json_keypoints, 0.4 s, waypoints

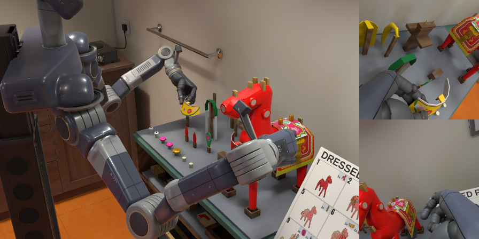R 502 -381 338, 3 86 -51, 99 4 13, 20, tips 17 23 106, 17 72 107, 6 44 74, -10 40 66, -21 39 60. L 445 265 177, -40 -81 -43, -89 22 41, 0, tips 15 -41 124, 24 -54 126, 6 -54 125, -10 -41 57, -22 -41 52. Base. Camera 134 -1200 832, 18 88 -44, 98 -21 -4
{"right": {"points": [498.4, -484.1, 399.2, 482.5, -381.6, 335.7, 521.7, -380.0, 340.9], "thumb": [16.9, 23.2, 105.9], "index": [16.8, 71.6, 107.3], "middle": [6.3, 43.9, 73.8], "ring": [-9.8, 40.1, 66.0], "little": [-21.4, 38.9, 59.6]}, "left": {"points": [492.9, 361.5, 229.4, 436.1, 266.8, 181.5, 453.8, 262.4, 173.4], "thumb": [15.2, -41.2, 124.2], "index": [23.8, -54.0, 125.6], "middle": [5.9, -54.1, 125.0], "ring": [-9.6, -41.3, 56.6], "little": [-21.8, -41.4, 51.5]}, "base": [0.0, 0.0, 0.000]}

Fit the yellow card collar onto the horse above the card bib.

{"right": {"points": [498.7, -484.5, 399.2, 482.7, -382.1, 335.7, 522.1, -380.4, 340.9], "thumb": [16.9, 23.2, 106.0], "index": [17.0, 72.4, 107.6], "middle": [6.3, 43.9, 73.5], "ring": [-9.9, 40.1, 66.1], "little": [-21.2, 39.0, 59.6]}, "left": {"points": [484.6, 267.1, 259.8, 426.4, 172.9, 212.4, 444.0, 168.2, 204.3], "thumb": [16.1, -49.4, 121.4], "index": [23.0, -50.1, 124.0], "middle": [6.4, -50.5, 123.2], "ring": [-10.6, -42.2, 55.7], "little": [-21.8, -42.3, 50.6]}, "base": [0.0, -0.2, 0.000]}
